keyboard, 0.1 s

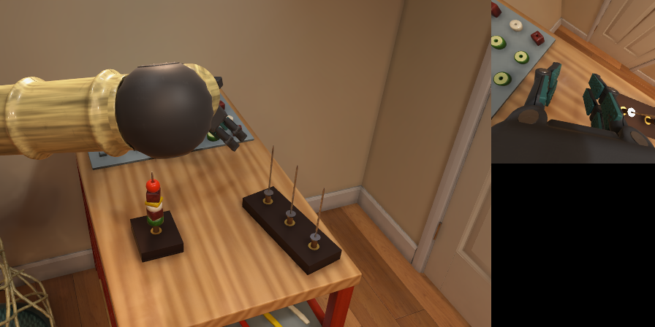R -8 684 1060, 48 78 40, 64 0 -77, 52. Base. Camera 803, 3 59 81, 100 -5 0

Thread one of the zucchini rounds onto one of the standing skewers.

> a5 f4 w23 k1 e1 j1
